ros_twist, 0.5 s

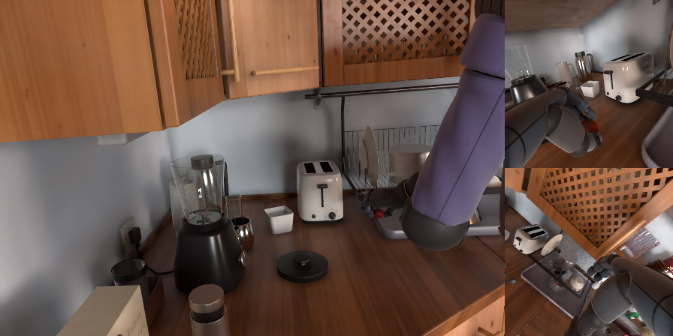R 414 12 571, 0 0 -100, 100 0 0, 83, tips 17 -11 104, 26 92 107, 7 92 107. L 512 295 120, 52 0 -85, -30 -94 -18, 21, tips 17 -23 105, 26 -60 106, 7 -60 106. Camera -419 544 512, 96 9 -26, 7 -99 -8

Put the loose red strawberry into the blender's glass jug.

right_twist: {linear: {x: 0.000, y: 0.001, z: 0.000}, angular: {x: 0.00, y: 0.00, z: 0.00}}
right_gripper: {position: 0.083}
right_thumb: {thumb_x: 0.000, thumb_y: 0.000, thumb_z: 0.000}
right_index: {index_x: 0.000, index_y: 0.000, index_z: 0.000}
right_middle: {middle_x: 0.000, middle_y: 0.000, middle_z: 0.000}
left_twist: {linear: {x: -0.074, y: 0.176, z: 0.120}, angular: {x: 0.36, y: 0.11, z: 0.00}}
left_gripper: {position: 0.006}
left_thumb: {thumb_x: 0.000, thumb_y: 0.004, thumb_z: 0.000}
left_index: {index_x: 0.000, index_y: -0.004, index_z: 0.000}
left_middle: {middle_x: 0.000, middle_y: 0.002, middle_z: -0.001}
